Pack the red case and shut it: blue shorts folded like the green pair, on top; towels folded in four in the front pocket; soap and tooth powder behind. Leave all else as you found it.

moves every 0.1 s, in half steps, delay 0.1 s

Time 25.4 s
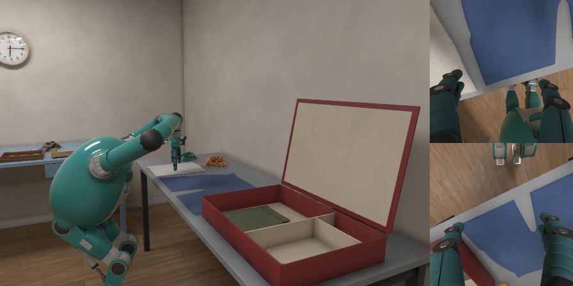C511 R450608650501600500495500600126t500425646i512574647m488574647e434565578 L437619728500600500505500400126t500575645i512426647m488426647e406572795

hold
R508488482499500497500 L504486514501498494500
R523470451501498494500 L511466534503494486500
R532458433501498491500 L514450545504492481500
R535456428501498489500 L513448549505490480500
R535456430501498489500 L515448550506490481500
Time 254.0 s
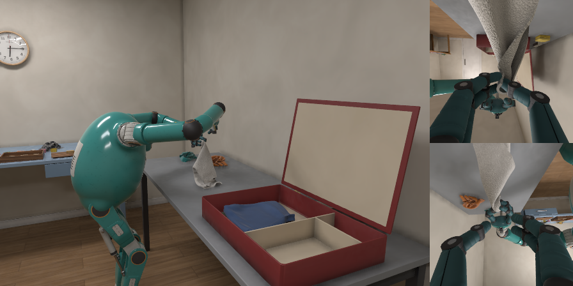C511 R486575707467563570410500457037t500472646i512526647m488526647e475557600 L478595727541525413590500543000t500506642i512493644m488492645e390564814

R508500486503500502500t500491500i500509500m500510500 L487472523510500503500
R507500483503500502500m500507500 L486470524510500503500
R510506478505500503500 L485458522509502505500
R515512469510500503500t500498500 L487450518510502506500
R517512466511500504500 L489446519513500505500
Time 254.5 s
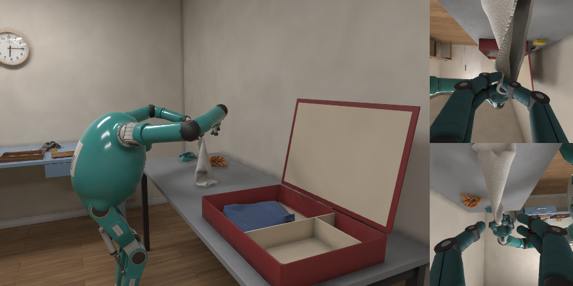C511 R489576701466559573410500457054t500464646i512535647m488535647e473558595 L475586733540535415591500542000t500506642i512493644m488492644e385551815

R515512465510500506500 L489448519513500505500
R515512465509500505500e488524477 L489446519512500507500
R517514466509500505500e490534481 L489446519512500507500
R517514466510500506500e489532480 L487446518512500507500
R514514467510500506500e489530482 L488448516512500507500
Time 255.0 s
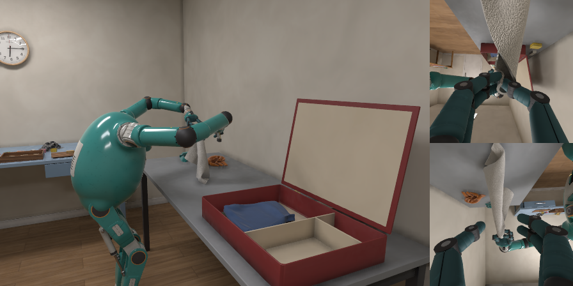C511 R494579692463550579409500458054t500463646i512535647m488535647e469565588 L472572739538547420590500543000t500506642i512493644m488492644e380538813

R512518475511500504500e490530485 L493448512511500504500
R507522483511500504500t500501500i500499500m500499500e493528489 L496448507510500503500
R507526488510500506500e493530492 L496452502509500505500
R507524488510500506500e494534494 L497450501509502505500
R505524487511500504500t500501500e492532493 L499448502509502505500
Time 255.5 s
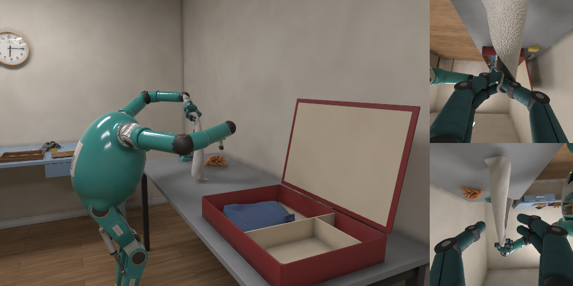C511 R496585687461539583409500458053t500464646i512534647m488534647e467573585 L470558741535555425591500542000t500506642i512493644m488492644e379528809

R505526487511500504500e492534493 L498452503509500505500
R505524487510500506500t500504500i500497500m500497500e493534496 L496452502508500502500
R504524489510500506500t500501500i500499500m500499500e494536499 L496452502508500502500
R507524488510500506500i500499500m500499500e494536499 L498450503507500504500
R505524487509500505500e493536500 L498456503509500505500e506472478
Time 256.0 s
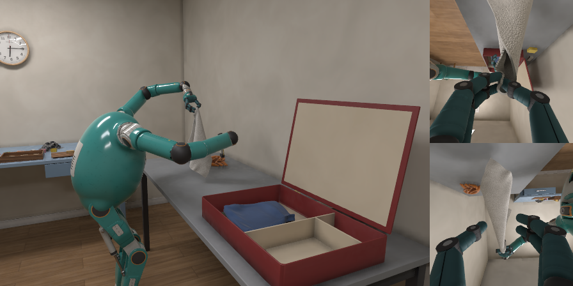C511 R497591684459529587409500458050t500466646i512533647m488533647e465582584 L470545742533562429590500543000t500506642i512493644m488492644e379521804

R504514493505500503500e496522500 L499472502
hold
hold
R500498500 L500498500
hold
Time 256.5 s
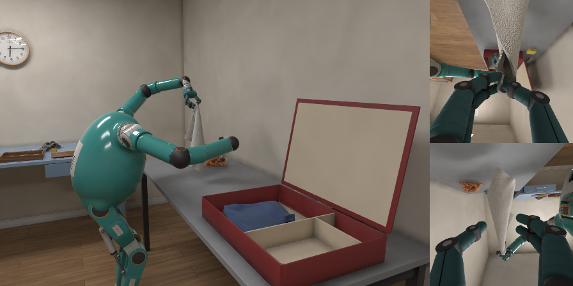C511 R498593683459526587409500458050t500466646i512533647m488533647e464585584 L470542742533564431591500543000t500506642i512493644m488492644e380519803

hold
hold
hold
hold
hold
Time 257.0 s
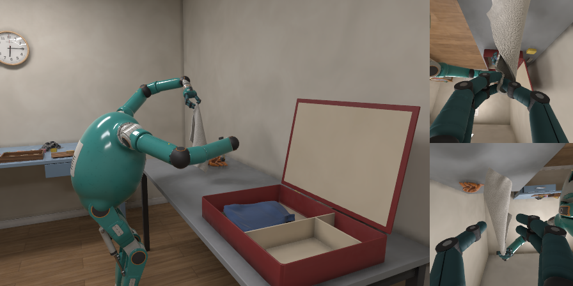C511 R498593682459526587409500458050t500466646i512533647m488533647e464585584 L470541742533564431591500543000t500506642i512493644m488492644e380519803

hold
hold
hold
hold
hold
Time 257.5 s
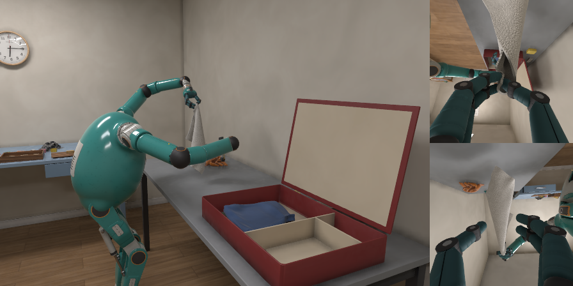C511 R498593682459526587409500458050t500466646i512533647m488533647e464585584 L470541742533564431591500542000t500506642i512493644m488492644e380519803

hold
hold
hold
hold
hold
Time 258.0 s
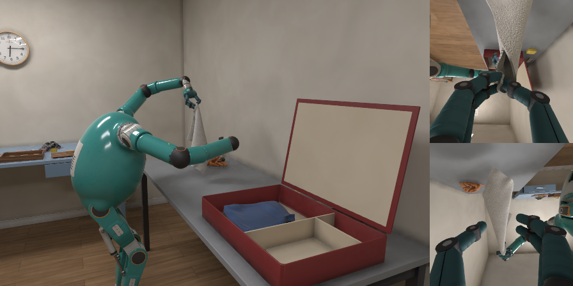C511 R498593682459526587409500458050t500466646i512533647m488533647e464585584 L470541742533564431591500543000t500506642i512493644m488492644e380519803

hold
hold
hold
hold
hold
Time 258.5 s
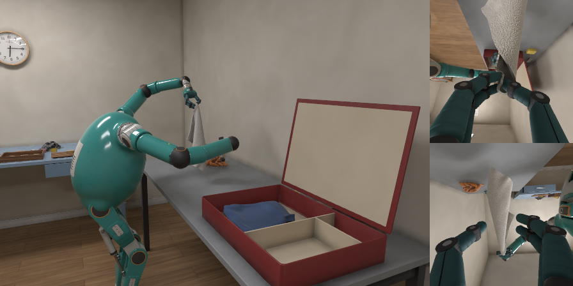C511 R498593682459526587409500458050t500466646i512533647m488533647e464585584 L470541742533564431591500543000t500506642i512493644m488492644e380519803

hold
hold
hold
hold
hold
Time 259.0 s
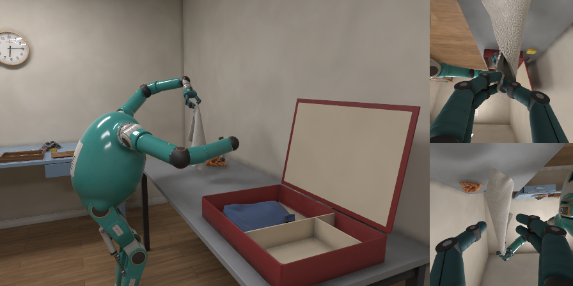C511 R498593682459526587409500458050t500466646i512533647m488533647e464585584 L470541742533564431591500543000t500506642i512493644m488492644e380519803

hold
hold
hold
hold
hold
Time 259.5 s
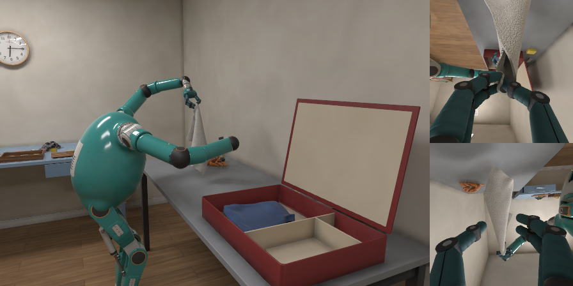C511 R498593682459526587409500458050t500466646i512533647m488533647e464585584 L470541742533564431591500543000t500506642i512493644m488492644e380519803

hold
hold
hold
hold
hold
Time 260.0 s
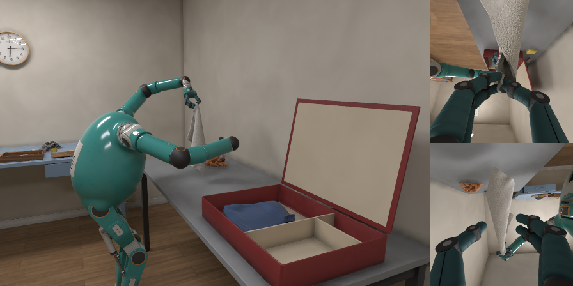C511 R498593682459526587409500458050t500466646i512533647m488533647e464585584 L470541742533564431591500543000t500506642i512493644m488492644e380519803

hold
hold
hold
hold
hold
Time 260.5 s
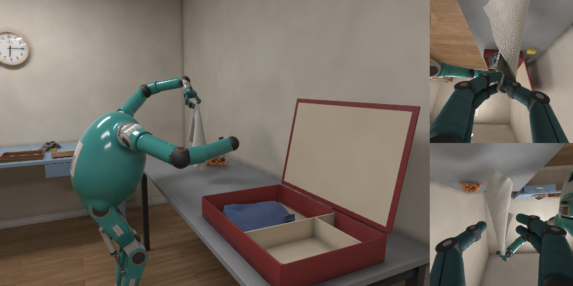C511 R498593682459526587409500458050t500466646i512533647m488533647e464585584 L470541742533564431591500543000t500506642i512493644m488492644e380519803

hold
hold
hold
hold
hold
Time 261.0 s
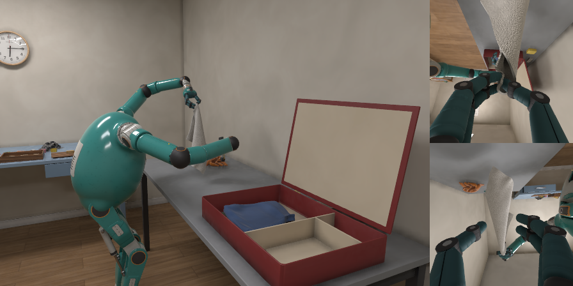C511 R498593682459526587409500458050t500466646i512533647m488533647e464585584 L470541742533564431591500543000t500506642i512493644m488492644e380519803

hold
hold
hold
hold
hold
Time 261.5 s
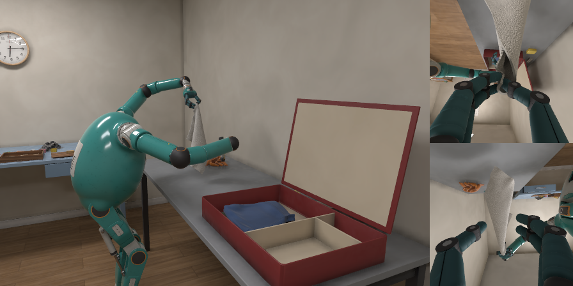C511 R498593682459526587409500458050t500466646i512533647m488533647e464585584 L470541742533564431591500543000t500506642i512493644m488492644e380519803

hold
hold
hold
hold
hold
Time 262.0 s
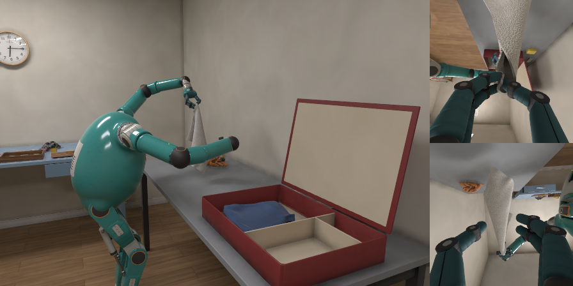C511 R498593682459526587409500458050t500466646i512533647m488533647e464585584 L470541742533564431591500543000t500506642i512493644m488492644e380519803

hold
hold
hold
hold
hold
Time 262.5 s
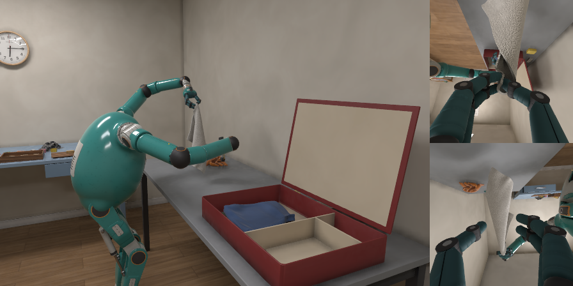C511 R498593682459526587409500458050t500466646i512533647m488533647e464585584 L470541742533564431591500543000t500506642i512493644m488492644e380519803

hold
hold
hold
hold
hold
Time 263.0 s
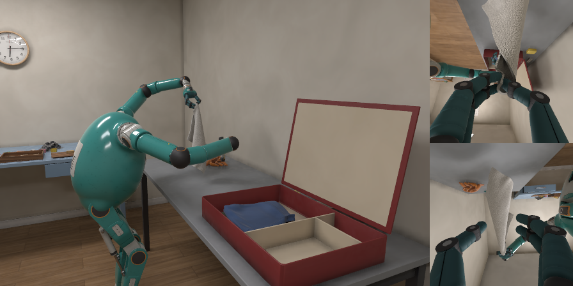C511 R498593682459526587409500458050t500466646i512533647m488533647e464585584 L470541742533564431591500543000t500506642i512493644m488492644e380519803

hold
hold
hold
hold
hold
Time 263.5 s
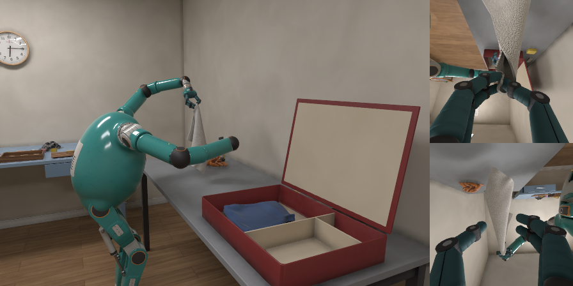C511 R498593682459526587409500458050t500466646i512533647m488533647e464585584 L470541742533564431591500543000t500506642i512493644m488492644e380519803

hold
hold
hold
R497500501 L503502499500488500500
R496500502t500501500e498512503 L503502499500478500500
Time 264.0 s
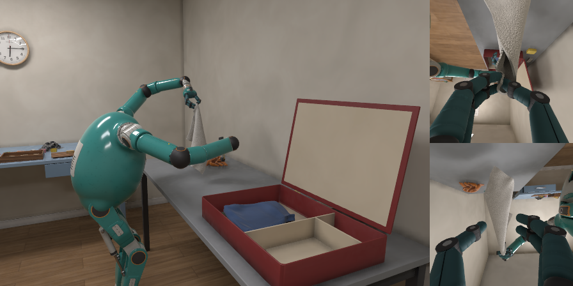C511 R498593683459526587409500458050t500466646i512533647m488533647e464585584 L470542742535564432589500546000t500506642i512493644m488492644e379519803

R495498501e498518503 L503500499500474500500i500516493
R495500501e498516503 L504500498500474500500
R496504502e499514502 L505504499500472500500
R496498502i500499500m500499500e497510501 L504498498500472500500
R495502501e498514503 L504502498500474500500m500516493
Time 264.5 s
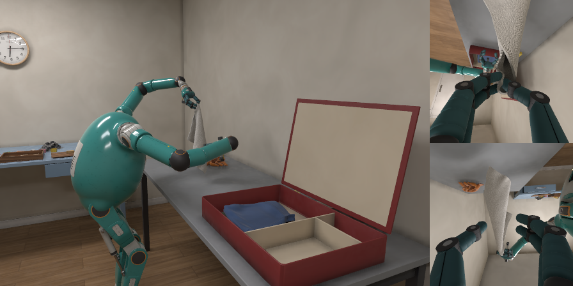C511 R497593683459526587409500458049t500466646i512533647m488533647e463589584 L472542742551564443575500566000t500506642i512493645m488492644e372514802

R495498501e498514503 L504500498500474500500
Re498514503 L505504499500472500500e487488495
R496500502 L505502499500472500500i500515492
R496498502e498512503 L505500499500474500500e492490493
R495500501e499518506 L504502498500474500500e495490493
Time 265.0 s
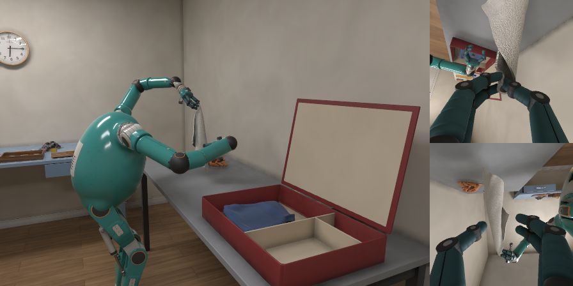C511 R495593684459526587409500458049t500466646i512532647m488532647e463593585 L473542742563564457557500582000t500507642i512494644m488493644e369510800

R495500501e497518505 L504502498500472500500t500480489e497488489
R495500501t500501500i500499500m500499500e498514503 L505500496500472500500
R496502502e500514504 L505502496500474500500e502484485
R496500502e499514506 L505502499500474500500m500516492e505488487
R496498502e499514506 L505502499500472500500t500480488i500516492e508488486
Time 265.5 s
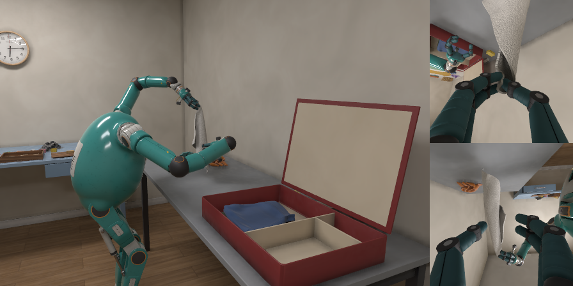C511 R494593684459526587409500458047t500467646i512532647m488532647e462597587 L475543741572564473535500594000t500506643i512494644m488493645e368507796

R495500501e497514505 L505502499500472500500e510486483
R495500501e497514505 L505500496500472500500e514488483
Re499514506 L505500496500472500500e517490482
R497500501 L506504497500474500500e521492484
R495500501t500501500i500499500m500499500e498514508 L506502497500474500500e523494483
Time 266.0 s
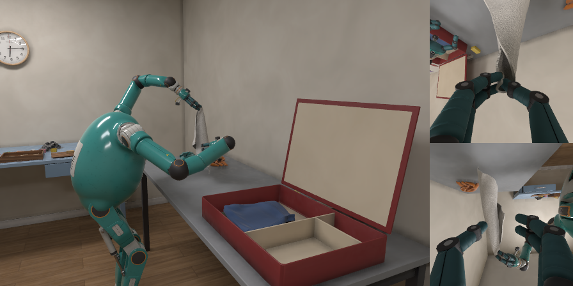C511 R493593684459526587409500458047t500467646i512532647m488532647e462600588 L476544741576564492510500599000t500506643i512494644m488493645e373504792

Re497518510 L505500496500472500500e524494482
R495502501 L505504499500472500500e529498482
Re498514508 L505500499500474500500e529498482
R496500502 L506500497500474500500e532498481
R496500502 L506500497500474500500e535500479
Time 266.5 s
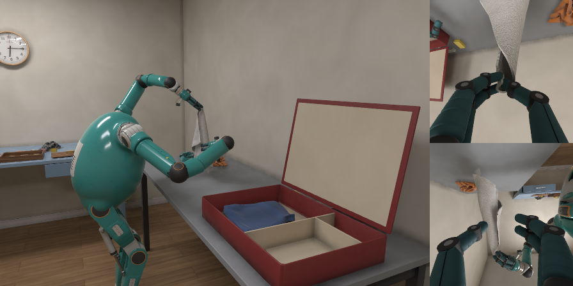C511 R492593685459526587409500458046t500468646i512531647m488531647e461604590 L478544741576564511486500599000t500506643i512494644m488493644e380503787

R495500501 L506504497500474500500m500516492e534502480
L504502498500484500500
hold
hold
hold
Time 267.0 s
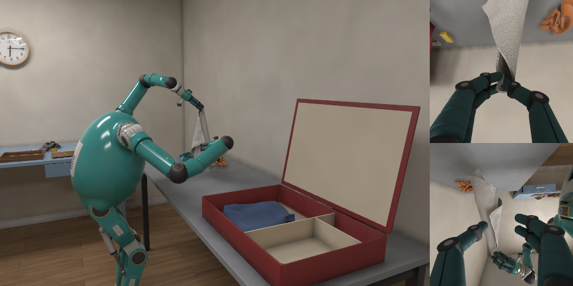C511 R491593685459526587409500458046t500468646i512531647m488531647e461604589 L479544740574564520474500596000t500506643i512494644m488493644e385503784

hold
hold
hold
hold
hold
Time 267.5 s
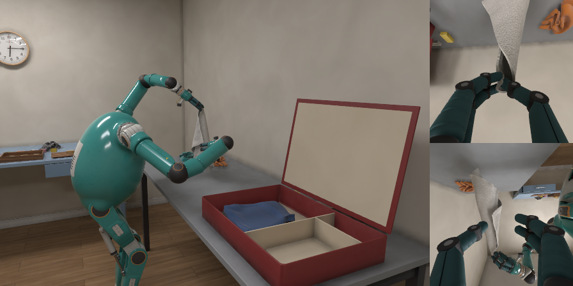C511 R491593685459526587409500458046t500468646i512531647m488531647e461604589 L479544740574564520474500597000t500506643i512494644m488493644e385503784

hold
hold
hold
hold
hold
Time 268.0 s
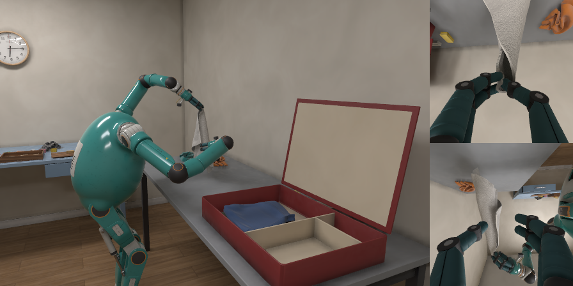C511 R491593685459526587409500458046t500468646i512531647m488531647e461604589 L479544740574564520474500597000t500506643i512494644m488493644e385503784

hold
hold
hold
hold
hold
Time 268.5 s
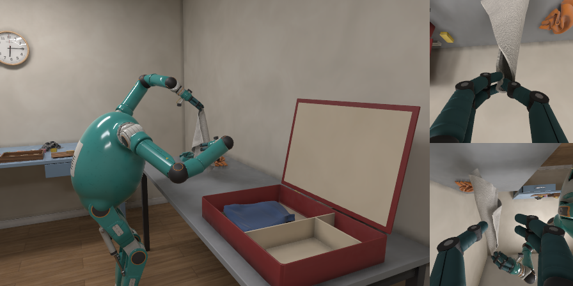C511 R491593685459526587409500458046t500468646i512531647m488531647e461604589 L479544740574564520474500597000t500506643i512494644m488493644e385503784

hold
hold
hold
hold
hold
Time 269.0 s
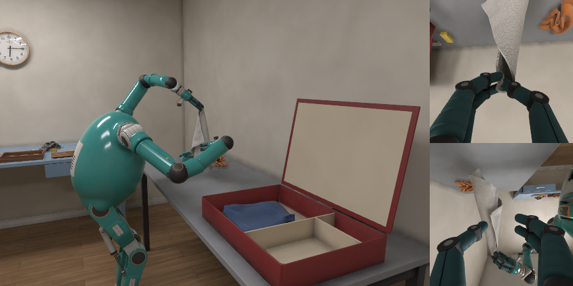C511 R491593685459526587409500458046t500468646i512531647m488531647e461604589 L479544740574564520474500597000t500506643i512494644m488493644e385503784

hold
hold
hold
hold
hold
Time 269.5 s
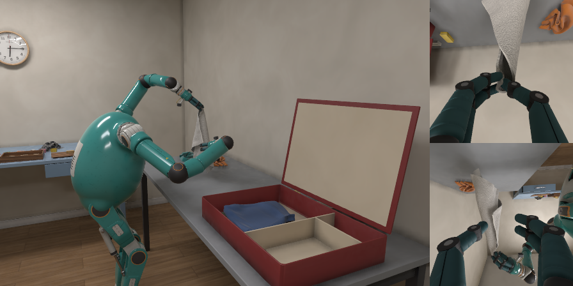C511 R491593685459526587409500458046t500468646i512531647m488531647e461604589 L479544740574564520474500597000t500506643i512494644m488493644e385503784

hold
hold
hold
hold
hold
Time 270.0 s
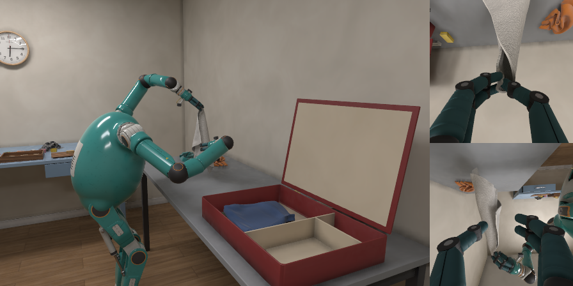C511 R491593685459526587409500458046t500468646i512531647m488531647e461604589 L479544740574564520474500597000t500506643i512494644m488493644e385503784

hold
hold
hold
hold
hold
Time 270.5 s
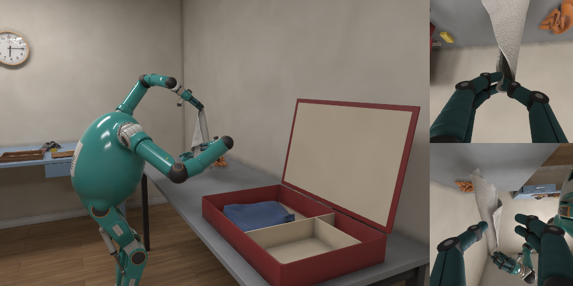C511 R491593685459526587409500458046t500468646i512531647m488531647e461604589 L479544740574564520474500597000t500506643i512494644m488493644e385503784

hold
hold
hold
hold
hold
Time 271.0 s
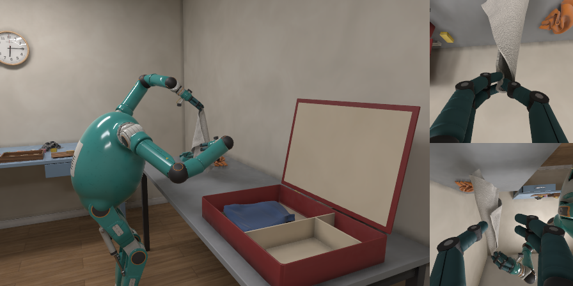C511 R491593685459526587409500458046t500468646i512531647m488531647e461604589 L479544740574564520474500597000t500506643i512494644m488493644e385503784

hold
hold
hold
hold
hold
